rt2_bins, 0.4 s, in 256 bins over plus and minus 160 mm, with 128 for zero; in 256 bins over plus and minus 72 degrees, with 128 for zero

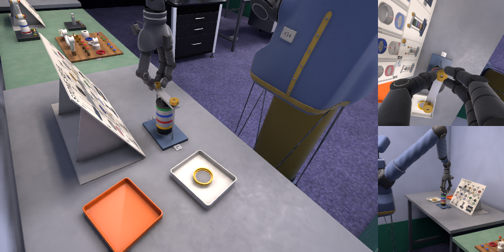R 683 -118 998, -1 0 -100, -95 -31 0, 14, tips 0 -20 176, 15 16 178, -15 16 178. Base. Camera 968 431 1347, -47 -60 -65, -82 56 8

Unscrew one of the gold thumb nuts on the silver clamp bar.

0 127 129 128 128 128 203 255 128 128 128 128 128 128 128 128 128 128 128 128
